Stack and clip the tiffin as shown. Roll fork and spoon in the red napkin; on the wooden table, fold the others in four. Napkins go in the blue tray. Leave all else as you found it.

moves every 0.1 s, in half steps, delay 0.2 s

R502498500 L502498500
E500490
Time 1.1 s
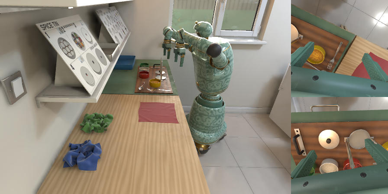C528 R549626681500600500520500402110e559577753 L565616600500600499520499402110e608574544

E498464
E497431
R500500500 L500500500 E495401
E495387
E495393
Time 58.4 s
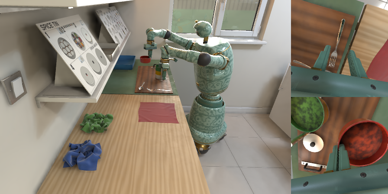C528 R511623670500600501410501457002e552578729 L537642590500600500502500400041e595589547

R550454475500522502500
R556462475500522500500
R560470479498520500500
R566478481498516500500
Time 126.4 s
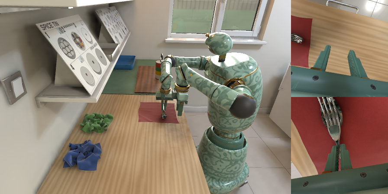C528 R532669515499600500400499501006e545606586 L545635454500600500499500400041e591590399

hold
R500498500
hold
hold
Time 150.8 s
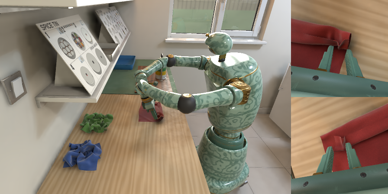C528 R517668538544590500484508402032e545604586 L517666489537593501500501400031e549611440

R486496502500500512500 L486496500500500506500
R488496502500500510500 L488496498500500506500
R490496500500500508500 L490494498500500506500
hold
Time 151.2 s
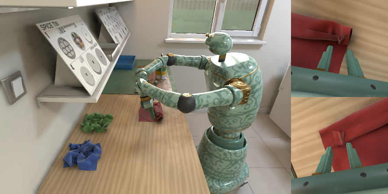C528 R514668538537593500484506402032e545602588 L514665489533594501500501400031e549611440

hold
R500498500500500502500
hold
hold
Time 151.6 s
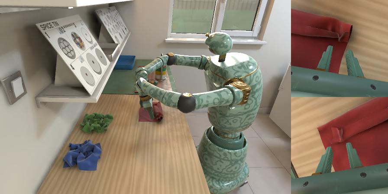C528 R513667538535594500484506402032e545602588 L513665489532595501500501400031e549611440

R498498502500500502500 L498498500500500502500
R494494502500500506500 L492496502500500506500
R484488504500498512500 L484492502500500512500
R474484506500498518497 L474486504500500518497
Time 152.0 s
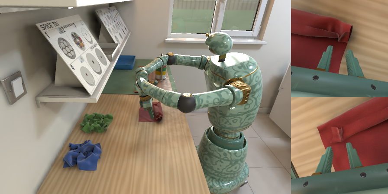C528 R512667539532595500484506402032e545602588 L512665489529596501500501400031e549611440

R466482509500496522500 L464484505500500522500
R458482511498494524500 L456486505500500526500e498506502
R454486511498494524500 L452492505500498526500e498512504
R454494509500492522500 L450496505500498524500
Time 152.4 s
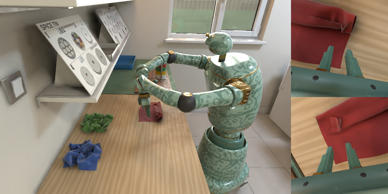C528 R503663540516599500486502401029e546598590 L503662490513599501500501400028e549611440

R458500509500492520500 L452498505500500520500
R464504507500494516497 L456502505500500516500
R472504507500496512500 L466504505498500512500
R482502504500496508500 L478502502500500508500
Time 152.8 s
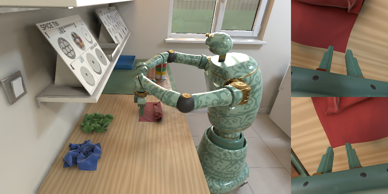C528 R495664542503600501491501400026e546598590 L494662491500600501500501400028e548613443

R492500502 L488498502
L496498500500500502500
R500500500500500502500 L500500500500500502500
hold
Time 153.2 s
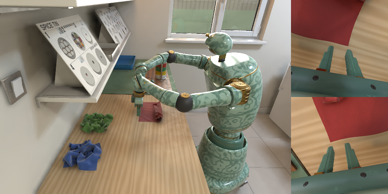C528 R493664542501600501492501400026e546599590 L491662491497600501500501400028e548613445

L502498500
hold
hold
hold
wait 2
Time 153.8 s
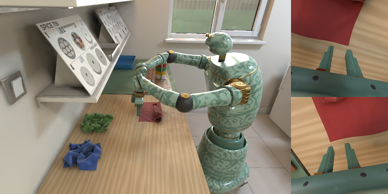C528 R493664542500600501492501400026e546599590 L491662491497600501500501400028e548613444

hold
hold
hold
hold
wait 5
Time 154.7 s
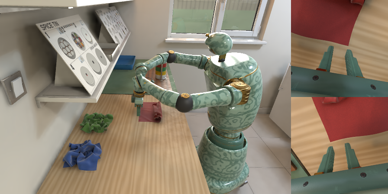C528 R493664542500600501492501400026e546599590 L491662491497600501500501400028e548613444

hold
hold
hold
hold
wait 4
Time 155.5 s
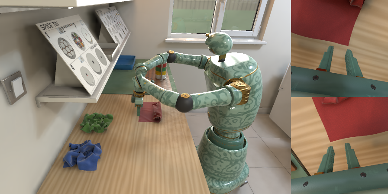C528 R493664542500600501492501400026e546599590 L491662491497600501500501400028e548613444

hold
hold
hold
hold
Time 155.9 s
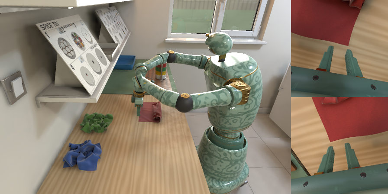C528 R493664542500600501492501400026e546599590 L491662491497600501500501400028e548613444

hold
hold
hold
hold
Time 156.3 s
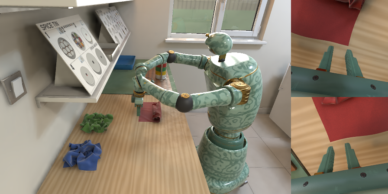C528 R493664542500600501492501400026e546599590 L491662491497600501500501400028e548613444

hold
hold
hold
hold
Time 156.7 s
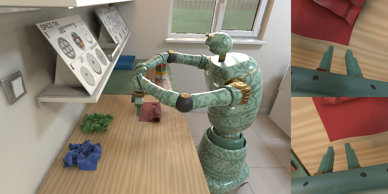C528 R493664542500600501492501400026e546599590 L491662491497600501500501400028e548613444

hold
hold
hold
hold
R502500500 L502502500
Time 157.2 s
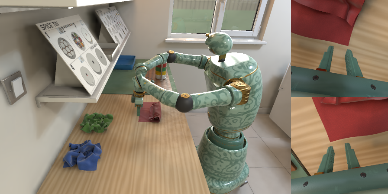C528 R493664542500600501492501400026e546599590 L491662491497600501500501400028e548613444

R502504500 L502506500
R504510500 L502512500
R504514500498498500500 L500518500498500498500
R504518500 L500524500
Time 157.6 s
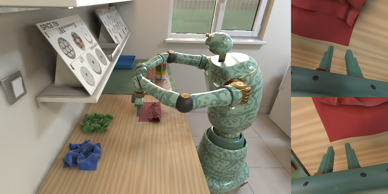C528 R493665542500600501492501400026e546599591 L491664491497600501500501400028e548614444

R504520500 L500526500500502498500
R506520500 L500524498500502498500
R506518500500498500500 L500520500
R504512502 L500512502500500498500
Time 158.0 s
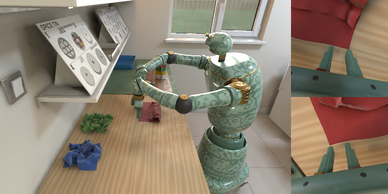C528 R494669542500600500493500400026e545602592 L491669491499600500499500400028e548617446

R502506500 L502508500
R502502500
hold
hold
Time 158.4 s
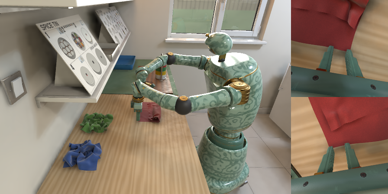C528 R494672542500600500494500400026e545603592 L491672491500600500499500400028e548618446

hold
L500500500
R502502500 L500502500
R502504500 L502504502
